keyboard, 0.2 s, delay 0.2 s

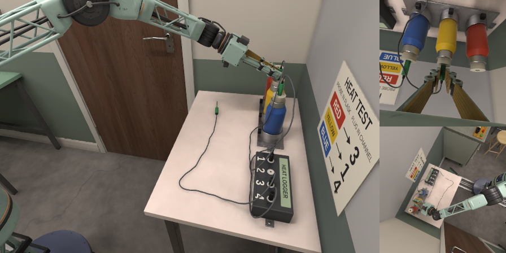R 336 464 885, 85 47 -23, 26 0 96, 16. Camera 731, -5 64 77, 100 7 0

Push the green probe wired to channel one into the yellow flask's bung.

> z10
